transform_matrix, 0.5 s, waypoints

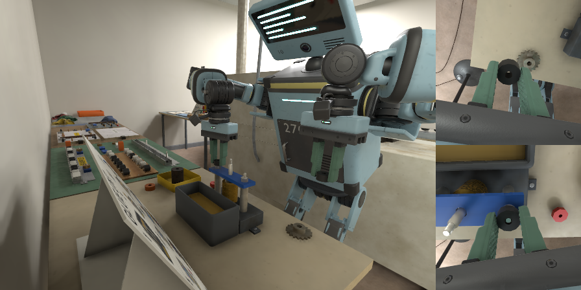R 472 -64 155, 0 0 -100, 19 -98 0, 27. L 438 256 207, 1 -2 -100, 0 -100 2, 26. Base. Camera 873 472 369, -58 -78 -24, -80 59 2
right matrix: 0.982 0.187 0.004 0.472 0.187 -0.982 0.001 -0.064 0.004 0.000 -1.000 0.155; gripper: 0.027
left matrix: 1.000 -0.002 0.011 0.438 -0.001 -1.000 -0.017 0.256 0.011 0.017 -1.000 0.207; gripper: 0.026
base: 0.000 0.000 0.000

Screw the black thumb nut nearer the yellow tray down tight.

right matrix: 0.543 -0.840 -0.001 0.472 -0.840 -0.543 0.002 -0.064 -0.002 -0.001 -1.000 0.155; gripper: 0.016
left matrix: 1.000 -0.002 0.012 0.438 -0.002 -1.000 -0.017 0.255 0.012 0.017 -1.000 0.208; gripper: 0.016
